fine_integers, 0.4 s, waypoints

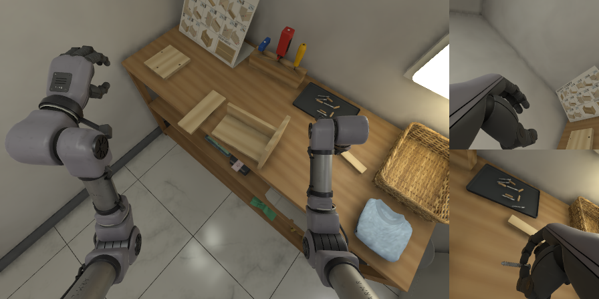R 512 -344 874, -12 27 -95, 52 -80 -30, 0, tips 15 38 108, 21 52 109, 5 45 64, -12 42 57, -28 39 52. L 581 293 1169, 74 4 -67, -67 9 -73, 36, tips 15 -21 125, 23 -72 125, 5 -72 125, -13 -73 122, -34 -73 109. Base. Head 0 66. Camera 220 0 1528, 41 0 -91, 0 -100 0
51212,-34360,87385,-27259,-7936,633,0,1500,3775,10830,2134,5242,10934,500,4484,6447,-1168,4209,5678,-2757,3946,5239,58076,29294,116915,-16427,17705,-6860,3617,1472,-2120,12468,2277,-7239,12517,500,-7234,12518,-1311,-7320,12176,-3352,-7305,10935,0,0,0,-1,11499

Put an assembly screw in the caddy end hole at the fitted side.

52550,-31698,85949,-27255,-7936,632,0,1671,4176,10633,2139,4936,10756,500,4393,6531,-1151,4165,5716,-2714,3815,5296,58070,29281,116916,-16425,17705,-6860,3611,1482,-2127,12469,2294,-7187,12502,500,-7185,12512,-1333,-7353,12172,-3381,-7315,10936,9,-5,2,-9,11499
